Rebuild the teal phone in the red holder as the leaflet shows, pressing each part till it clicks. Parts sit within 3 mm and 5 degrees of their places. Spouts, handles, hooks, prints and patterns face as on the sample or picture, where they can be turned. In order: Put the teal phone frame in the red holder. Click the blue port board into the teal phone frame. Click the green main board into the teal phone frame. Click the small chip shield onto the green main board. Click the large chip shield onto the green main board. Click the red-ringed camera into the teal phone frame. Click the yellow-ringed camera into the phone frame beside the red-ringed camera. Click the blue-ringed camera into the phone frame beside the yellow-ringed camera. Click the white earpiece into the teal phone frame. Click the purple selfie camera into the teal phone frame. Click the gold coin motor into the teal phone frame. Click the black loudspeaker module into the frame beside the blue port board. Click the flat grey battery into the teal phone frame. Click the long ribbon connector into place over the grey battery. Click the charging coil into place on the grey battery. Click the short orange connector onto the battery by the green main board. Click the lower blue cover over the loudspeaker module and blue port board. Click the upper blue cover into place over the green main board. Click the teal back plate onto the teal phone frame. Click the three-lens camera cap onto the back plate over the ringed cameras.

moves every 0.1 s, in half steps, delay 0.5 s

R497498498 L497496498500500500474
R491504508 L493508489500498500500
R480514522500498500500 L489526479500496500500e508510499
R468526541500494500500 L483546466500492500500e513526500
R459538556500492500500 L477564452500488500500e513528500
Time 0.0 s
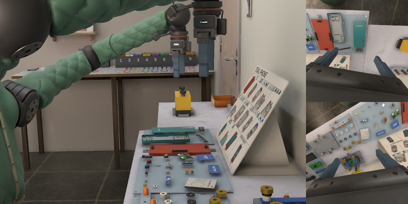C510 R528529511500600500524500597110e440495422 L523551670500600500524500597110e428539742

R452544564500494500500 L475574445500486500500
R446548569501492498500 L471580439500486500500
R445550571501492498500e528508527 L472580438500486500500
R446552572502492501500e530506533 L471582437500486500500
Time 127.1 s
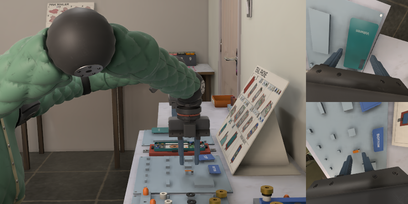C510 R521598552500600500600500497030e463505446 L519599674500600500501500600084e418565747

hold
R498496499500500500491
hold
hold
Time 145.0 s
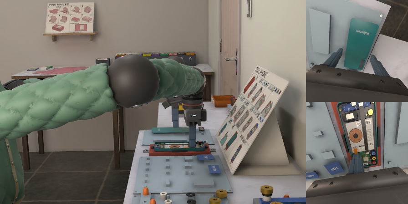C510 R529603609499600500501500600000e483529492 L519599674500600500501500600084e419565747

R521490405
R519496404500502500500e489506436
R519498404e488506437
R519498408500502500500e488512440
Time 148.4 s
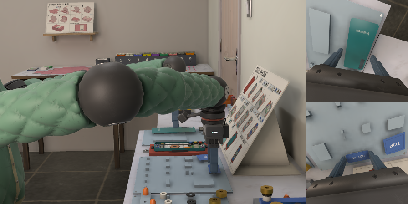C510 R538603559500600500505500600069e474529450 L519599674500600500501500600084e418565747

R507492488
R522488474
R527490468
R522496472
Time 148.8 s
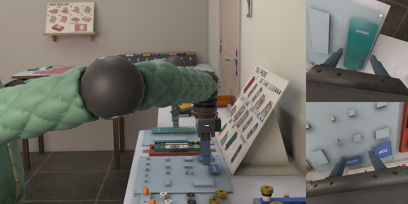C510 R534600565500600500505500600069e475527454 L519599674500600500501500600084e418565747

R511498483
R503496492
hold
hold
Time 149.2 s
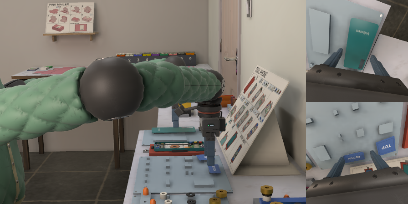C510 R537599561500600500505500600078e475527453 L519599674500600500501500600084e418565747

R497514500500498500500
R496530499
R496528499
R497512500
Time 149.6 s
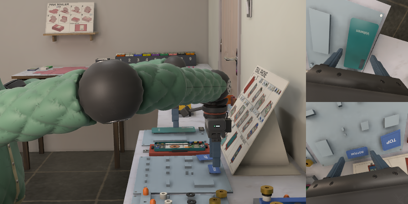C510 R540599559500600500505500600078e474528451 L519599674500600500501500600084e418565747

R497504500
hold
R497498498501500498491
hold
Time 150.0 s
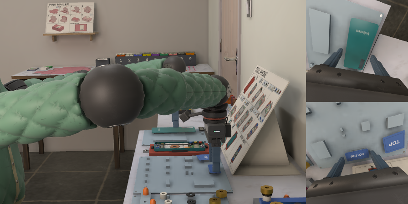C510 R540603559500600500504500600078e475530451 L519599674500600500501500600084e418565747

R498496499
hold
hold
hold
